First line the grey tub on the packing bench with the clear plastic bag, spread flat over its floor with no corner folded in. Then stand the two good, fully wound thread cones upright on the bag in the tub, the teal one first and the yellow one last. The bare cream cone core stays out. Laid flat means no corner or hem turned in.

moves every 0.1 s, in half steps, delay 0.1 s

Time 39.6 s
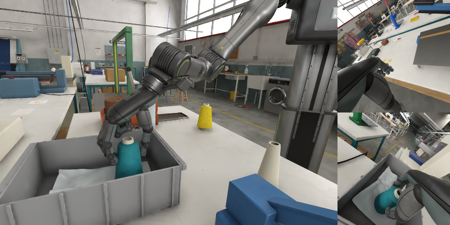C516 R472554348500600500409500459052t517522648i528593649m507590650r488551567l474550560e535502437 L671518264500600500536500593114t518513647i525376648m505376649r485375645l467377622e723508348

Ri500505500r500496506l501497504
Rr500498507l501499506
Ri500499500r500500504l500500504
Ri500498500r500501504l500500504
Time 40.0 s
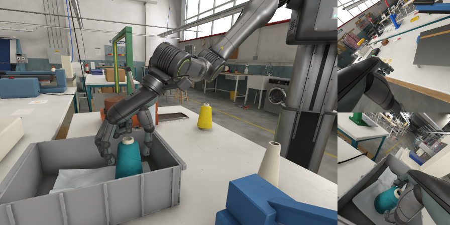C516 R472554348500600500409500459067t518514648i528599649m507598650r488547574l475547566e535502437 L671518264500600500536500593114t518513647i525376648m505376649r485375645l467377622e723508348

hold
Rm500499500r500500502
Rl501500502
Rr500500501
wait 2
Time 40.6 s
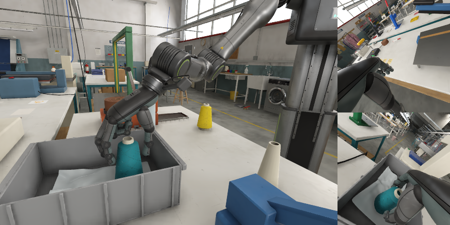C516 R472554348500600500409500459066t518514648i528598649m507597650r488548579l475547571e535502437 L671518264500600500536500593114t518513647i525376648m505376649r485375645l467377622e723508348

R502472501
R503444502t500498500i500501500m500502499
R503410502t500496500i500504500m500504499
R505392506m500504500
R515392524502492501500
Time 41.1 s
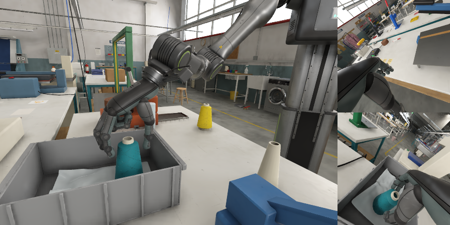C516 R472548348500600500409500459069t518512648i528599649m507599649r488548579l475547571e533500438 L671518264500600500536500593114t518513647i525376648m505376649r485375645l467377622e723508348

R531406546503484502500
R548440576504472505500
R563472600504464505500
R574496615505458506500
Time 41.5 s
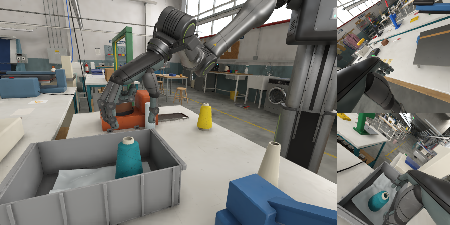C516 R475532354498600501412498453074t518510648i528601649m507602649r488548579l475547571e528497447 L671518263500600500536500593114t518513647i525376648m505376649r485375645l467377622e723508348

R577506620505456506500
R579510622505454506500
R579512622505454506500
R580512623505454506500
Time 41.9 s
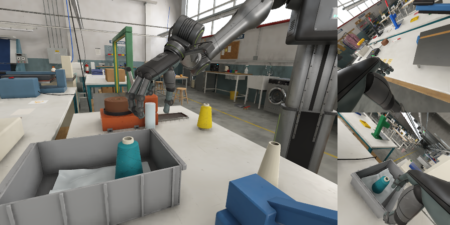C516 R486533372492600502425496434074t518510648i528601649m507602649r488548579l475547571e527498472 L671518264500600500536500593114t518513647i525376648m505376649r485375645l467377622e723508348

R580512623505456506500
R580512623506456505500
R580512623506456505500
R580512623505454506500
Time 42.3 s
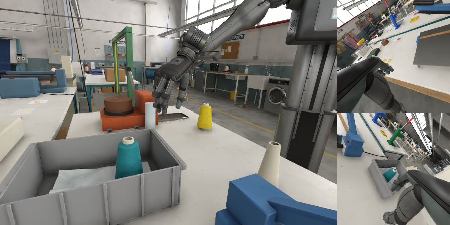C516 R500535394486599502447495416074t518510648i528601649m507602649r488548579l475547571e528487504 L671518264500600500536500593114t518513647i525376648m505376649r485375645l467377622e723508347

R580512623505454506500
R580512623505454506500
R579512624505456506500
R579512624505456506500
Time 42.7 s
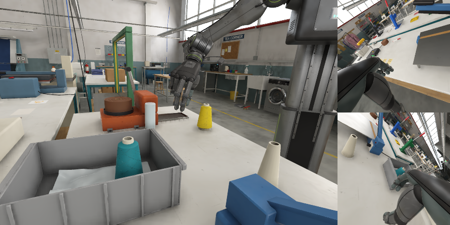C516 R512537414481598501470495405074t518510648i528601649m507602649r488548579l475547571e530472526 L671518264500600500536500593114t518513647i525376648m505376649r485375645l467377622e723508347

R579512624505456506500
R579512622505456506500
R576512619505456506500
R568510609504460505500
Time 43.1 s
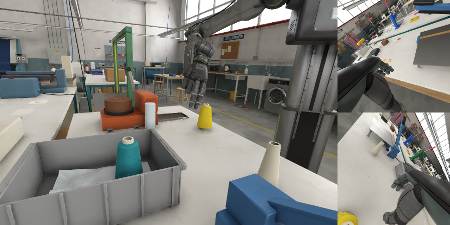C516 R523539431477597499491497400074t518510648i528601649m507602649r488548579l475547571e533458538 L671518264500600500536500593114t518513647i525376648m505376649r485375645l467377622e723508347

R559508594504466505500
R544504571503476502500
R533502550503482502500
R518500529
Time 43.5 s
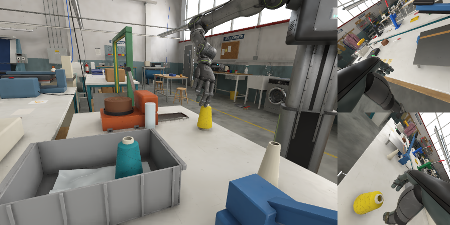C516 R532541446474597496511499401074t518510648i528601649m507602649r488548579l475547571e538445547 L671518264500600500536500593114t518513647i525376648m505376649r485375645l467377622e723508347

hold
hold
hold
R503498502
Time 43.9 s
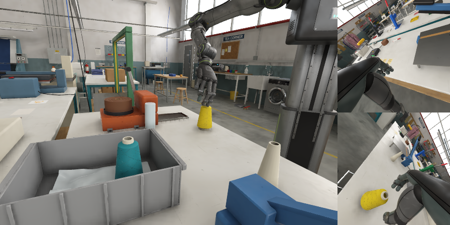C516 R534541449474596495516500401074t518510648i528601649m507602649r488548579l475547571e539442548 L671518264500600500536500593114t518513647i525376648m505376649r485375645l467377622e722508347

hold
R506508502
R509528504
R516548505
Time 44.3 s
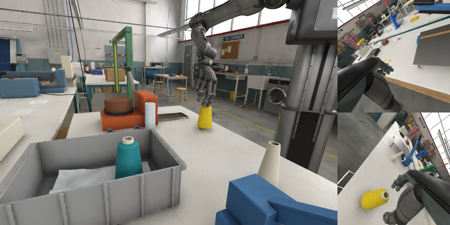C516 R534543450474596496516500401074t518510648i528601649m507602649r488548579l475547571e541445549 L671518264500600500536500593114t518513647i525376648m505376649r485375645l467377622e723508347

R524560505
R526560505
R526554505501500498500
R520540503
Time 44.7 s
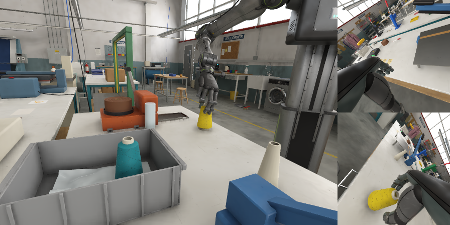C516 R538553451474596496516500401074t518510648i528601649m507602649r488548579l475547571e553462553 L671518264500600500536500593114t518513647i525376648m505376649r485375645l467377622e723508347

hold
hold
hold
Rt500504500i500496500m500496500
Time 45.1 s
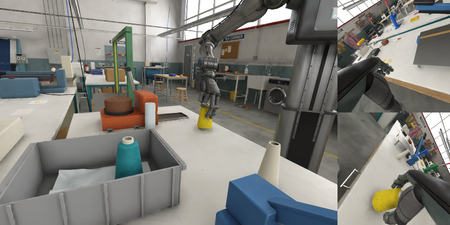C516 R539555451474597496516500401074t518510648i528601649m507602649r488548578l475547571e557466553 L671518264500600500536500593114t518513647i525376648m505376649r485375645l467377622e723508347

Rt500506500i500495500m500495500
Ri500495500m500495500
Rt500504500i500495500m500495500
Rt500504500i500495500m500495500
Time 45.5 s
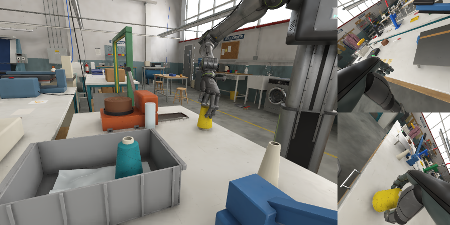C516 R539555451474597496516500401062t518516648i528595649m507596649r488548578l475547571e557466553 L671518264500600500536500593114t518513647i525376648m505376649r485375645l467377622e722508347

Rt500504500i500495500m500495500
Rt500504500i500495500m500495500
Rt500504500i500495500m500495500
Rt500504500i499500500m500494500
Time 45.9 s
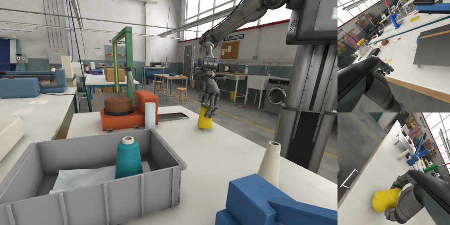C516 R539555450474597496516500401052t518520648i528591649m507590649r488548578l475547571e557466553 L671518264500600500536500593114t518513647i525376648m505376649r485375645l467377622e722508347

Rt500504500i500501500m500500499
Rt500504500
Rt500504500
Rt500499500i500499500
Rt500507499i499495500m500496500r500500499l500500499
Rt501515497i499491499m500492499r500500497l500500497
Rt501521495i499489498m500490498r500500496l501500497
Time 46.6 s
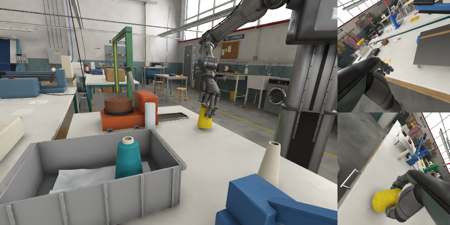C516 R539555451474597496516500401047t518525648i528590650m507589649r488548578l475547571e557466553 L671518264500600500536500593114t518513647i525376648m505376649r485375645l467377622e722508347

Rl501501497
Rt501521495i499488498m500489497r500500497l501501497
Rr500500497l500500497
Rr500501497l500500497
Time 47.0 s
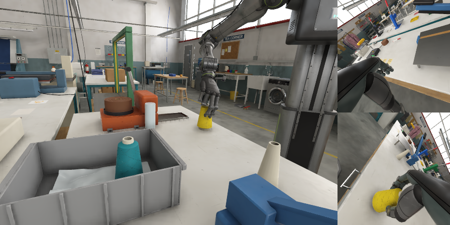C516 R539556451475597496516500401044t518527648i528589649m507588649r488548574l475548567e557466553 L671518264500600500536500593114t518513647i525376648m505376649r485375645l467377622e722508347

Rr500501497l500500497
hold
R502496501t502521495r500501497l500501497
R498472499500502500500
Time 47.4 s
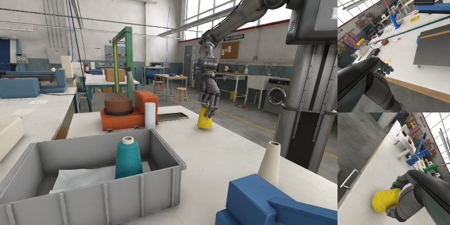C516 R539556451475597496515500401044t518527648i529589649m507588649r488549569l475548562e557466553 L671518264500600500536500593114t518513647i525376648m505376649r485375645l467377622e722508347

R493446492500504500500
R478420469500510500500r499501498l500501499
R459412444500514500500
R440420417499518502500
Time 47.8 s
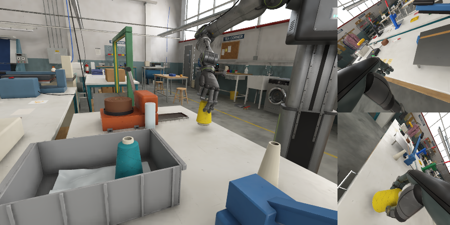C516 R537547448475597497512500401044t518527648i529589649m507587649r488550567l474549561e550458552 L671518264500600500536500593114t518513647i525376648m505376649r485375645l467377622e722508347

R424434401499520502500
R416446392499522502500
R413452390500522503500
R411456388500520503500
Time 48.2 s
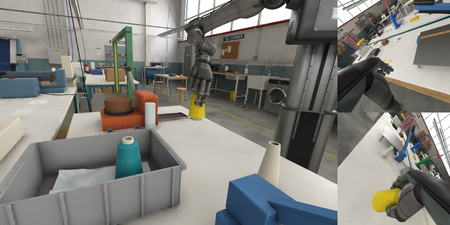C516 R524537432475597500501500400044t518527648i529589649m507587649r488550566l474549560e532452539 L671518263500600500536500593114t518513647i525376648m505376649r485375645l467377622e722508347

R411458388499520502500
R411460388499520502500
R411462388499520502500
R412462387499520502500
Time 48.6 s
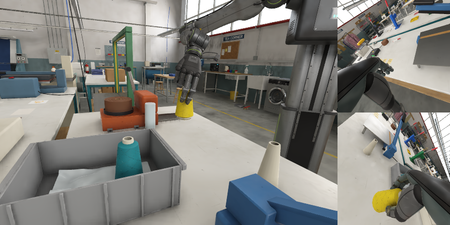C516 R507531412475597504488501401044t518527648i529589649m507587649r488550566l474549560e521462520 L671518264500600500536500593114t518513647i525376648m505376649r485375645l467377622e723508347

R412464387499520502500
R414466388499520502500
R414468388499520502500
R414468388499520502500
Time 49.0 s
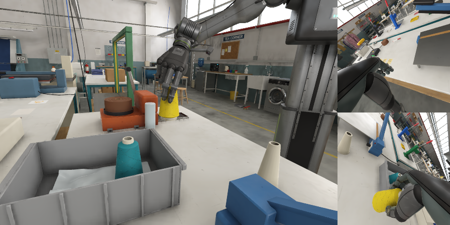C516 R494526396476597506478501402044t518527648i529589649m507587649r488550566l474549560e518471506 L671518264500600500536500593114t518513647i525376648m505376649r485375645l467377622e723508347

R412470387499520502500
R412472387499520502500
R411474388500520503500
R413476390499520504500
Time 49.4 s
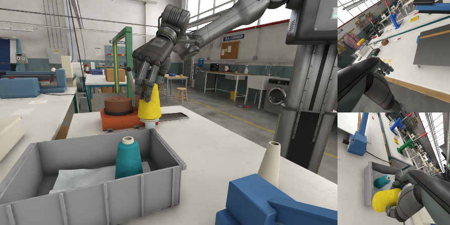C516 R479522378477597509467501406044t518527648i529589649m507587649r488550566l474549560e516481484 L671518264500600500536500593114t518513647i525376648m505376649r485375645l467377622e723508347

R413478390499520504500
R414478388499520504500
R413480390499520504500
R414484391499520504500
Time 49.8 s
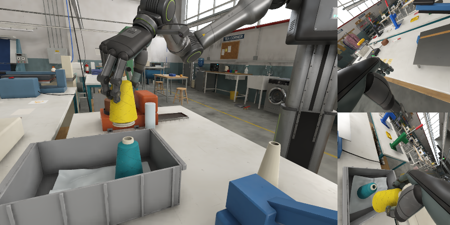C516 R464519360478597512456501410044t518527648i529589649m507587649r488550566l474549560e516484458 L671518264500600500536500593114t518513647i525376648m505376649r485375645l467377622e723508348

R416490395499520504500
R428508406499520504500
R437530420499518504500
R456548442499516504500
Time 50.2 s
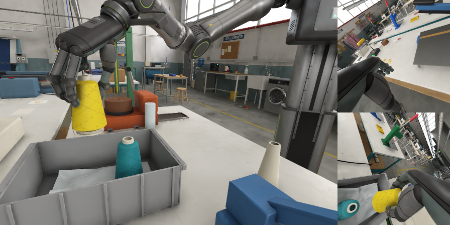C516 R450520341480597515445501416044t518527648i529589649m507587649r488550566l474549560e519478427 L671518263500600500536500593114t518513647i525376648m505376649r485375645l467377622e723508348

R474556465
R490548487499506504500
R498530499
R500512503
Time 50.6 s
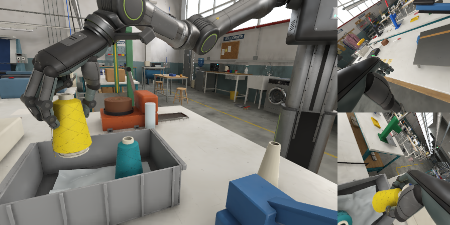C516 R446527336480597516441501419044t518527648i529589649m507587649r488550566l474549560e521476419 L671518263500600500536500593114t518513647i525376648m505376649r485375645l467377622e723508348

hold
hold
hold
R506518502
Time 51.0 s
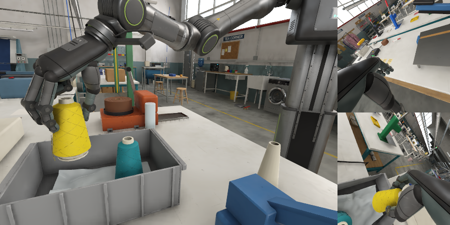C516 R446529336479597516441500419044t518527648i529589649m507587649r488550566l474549560e522477419 L671518264500600500536500593114t518513647i525376648m505376649r485375645l467377622e723508348

R506542502
R508568503
R506582505
R506578505
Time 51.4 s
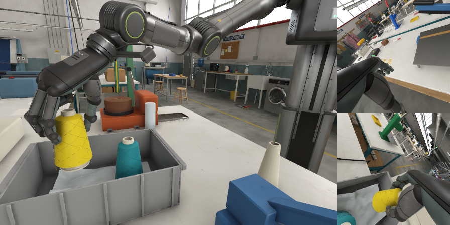C516 R446536336479597516441500419044t518527648i529589649m507587649r488550566l474549560e523478418 L671518264500600500536500593114t518513647i525376648m505376649r485375645l467377622e723508348

R508568503
R506550502
R506534502
R505526504
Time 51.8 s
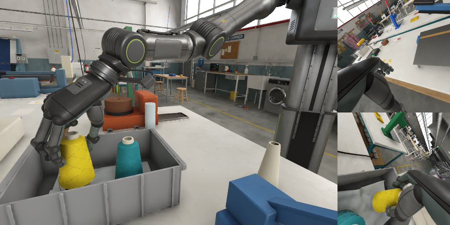C516 R446549336479597516441500419044t518527648i529589649m507587649r488550566l474549560e527479414 L671518264500600500536500593114t518513647i525376648m505376649r485375645l467377622e723508348

R505522504
R505522504
R505520504
hold
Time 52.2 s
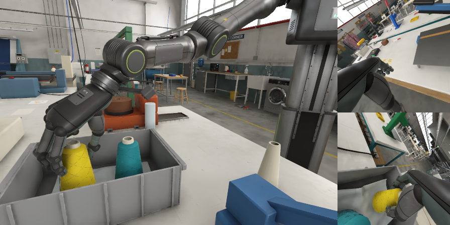C516 R446553336479597516441500419044t518527648i529589649m507587649r488550566l474549560e527479412 L671518264500600500536500593114t518513647i525376648m505376649r485375645l467377622e723508348

R506504505t501516497i499492499m500492498r500501500
Rt500505499i500497499m500497499
Rt500499500i500501500m500501500r500499500
Rr500499500
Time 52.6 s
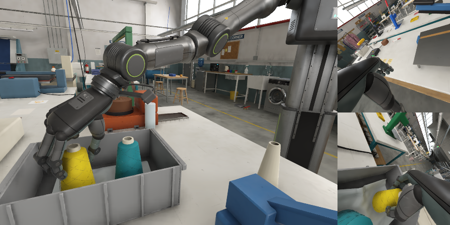C516 R446554336479597515441500419045t518525648i529589649m507588649r488551567l474549560e528478410 L671518264500600500536500593114t518513647i525376648m505376649r485375645l467377622e723508348

Ri500501500m500501500
Rt501500500i500501500m500501500
Rt501497500i500503500m500503500
Rt500491500i500506500m500507500r500499502l501498502
Rt500489500i499508500m500509500r500499505l500499504
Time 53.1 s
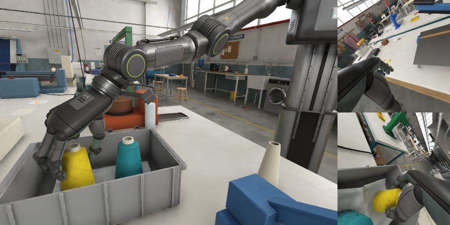C516 R446554336479597515441500419055t518521648i529594649m507593649r488550567l474549561e528478410 L671518264500600500536500593114t518513647i525376648m505376649r485375645l467377622e723508348

Rt500493500i499504500m500505500r500499504l501497505
Rt500497500r500499507l501499506
hold
Rr500500505l500501503
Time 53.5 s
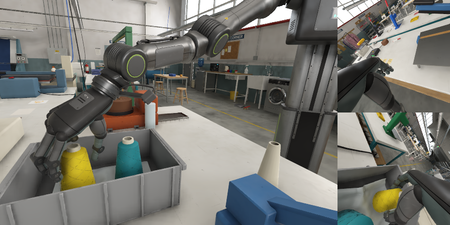C516 R446554336479597515441500419066t518514648i528598649m507598649r488548575l475547568e528478410 L671518264500600500536500593114t518513647i525376648m505376649r485375645l467377622e723508348

Rr500500503l500500502
Rr500500504l500500502
hold
hold
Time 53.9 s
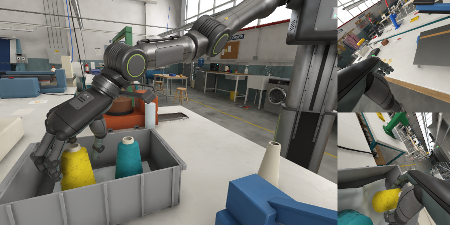C516 R446554336479597515441500419067t518514648i528598649m507598649r488548579l474547570e528478410 L671518264500600500536500593114t518513647i525376648m505376649r485375645l467377622e723508348

hold
hold
Rr500500499
R506492505
hold
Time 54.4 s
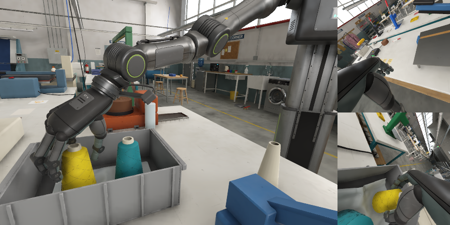C516 R446554336479597515441500419067t518514648i528598649m507598649r488548579l474547571e528478410 L671518264500600500536500593114t518513647i525376648m505376649r485375645l467377622e723508348

hold
hold
hold
R506468502
R506442502
